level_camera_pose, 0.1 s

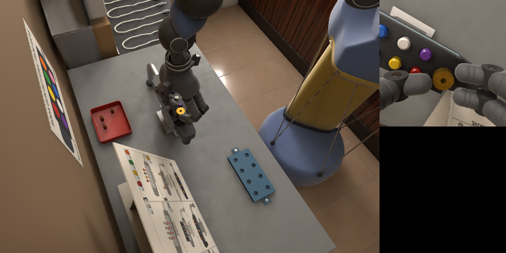R 7 610 403, 5 100 -5, 79 -7 -61, 23, tips 0 -23 158, 15 22 160, -15 22 160. Base. Camera 769, 5 86 50, 100 -6 0
R502653351505600495579493439023t500500500i500500500m500500500 B500500500

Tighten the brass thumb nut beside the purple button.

R502652351505600495598494480023
